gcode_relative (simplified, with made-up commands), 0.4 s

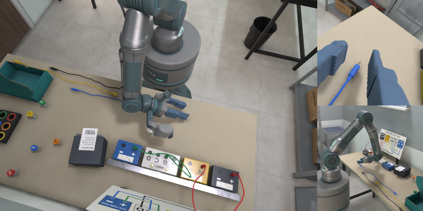R 369 247 65, -35 82 -46, 86 48 19, 38. Base. Camera 712 258 830, -39 -16 -91, -45 89 4

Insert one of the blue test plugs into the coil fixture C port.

G91 G1 X0.0 Y-0.6 Z-17.0 A1.4 B3.3 C-2.1 S37.8
